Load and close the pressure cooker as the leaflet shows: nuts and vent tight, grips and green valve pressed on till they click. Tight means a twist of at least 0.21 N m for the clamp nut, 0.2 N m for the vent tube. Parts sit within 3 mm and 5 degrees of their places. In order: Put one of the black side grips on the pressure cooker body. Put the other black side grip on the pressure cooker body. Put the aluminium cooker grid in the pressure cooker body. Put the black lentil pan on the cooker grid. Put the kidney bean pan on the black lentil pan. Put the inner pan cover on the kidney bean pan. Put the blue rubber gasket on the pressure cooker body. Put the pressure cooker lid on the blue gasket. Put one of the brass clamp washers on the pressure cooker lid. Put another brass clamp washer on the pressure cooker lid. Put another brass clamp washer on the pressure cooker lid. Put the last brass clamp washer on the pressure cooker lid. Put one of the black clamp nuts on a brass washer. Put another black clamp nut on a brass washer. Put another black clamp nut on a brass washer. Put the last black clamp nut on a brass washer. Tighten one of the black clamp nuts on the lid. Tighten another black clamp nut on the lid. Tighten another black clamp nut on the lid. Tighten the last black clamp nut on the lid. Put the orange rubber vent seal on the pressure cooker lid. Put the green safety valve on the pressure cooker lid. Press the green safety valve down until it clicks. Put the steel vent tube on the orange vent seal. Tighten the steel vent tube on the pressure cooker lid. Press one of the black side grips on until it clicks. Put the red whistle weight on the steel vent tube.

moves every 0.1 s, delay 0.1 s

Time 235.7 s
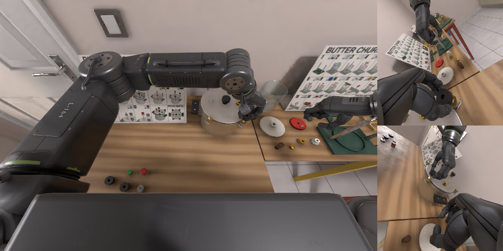C559 R602584301500600500424500565008t515525591i514554592m505536562r492533555l482533550e629542214 L554589313500600500402500480026t513480604i521441605m505441605r492464547l482465543e456551312 E500558

hold
L499502498
L499505497500499499500e499499500
L499507497e499500500
L499507498e499501500
L499507499500500500500e500503500
L499506499e500504500
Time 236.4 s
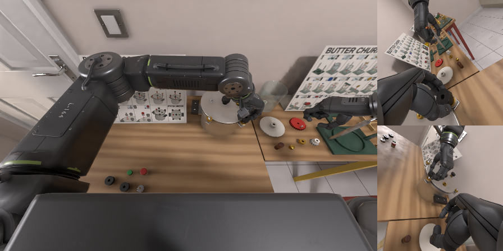C559 R602585301500600500424500565008t515525591i514554592m505536562r492533555l482533550e629542214 L554592312501600500402501479026t513480604i521441605m505441605r492464547l482465543e456551312 E500558

Le501504499
Re500498501
hold
hold
hold
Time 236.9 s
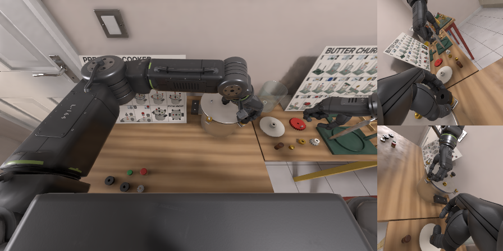C559 R602584301500600500424500565008t515525591i514554592m505536562r492533555l482533550e629542214 L554593312501600500402501480026t513479604i521441605m505441605r492464547l482465543e456552312 E500558

Lt501488497i499507498m500505498
L499500499500501500500t501486497i499509498
L499500499500502500500m500506499
L499500499500515500500
L499500499500536500500
L499501499500556500500e517511498
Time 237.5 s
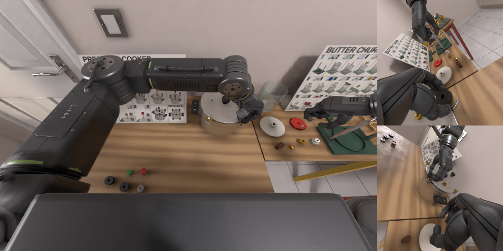C559 R602584301500600500424500565008t515525591i514554592m505536562r492533555l482533550e629542214 L554592312500600500401500483025t513479604i521441605m505442605r492464547l482465543e456553312 E500558

L499501499500569500500e527501496
Re501501501 L499501499500574499500e542487495
L500500499500575499500e555478489
Re500503501 L500499498499563498500e555477487
L499499498499541498500
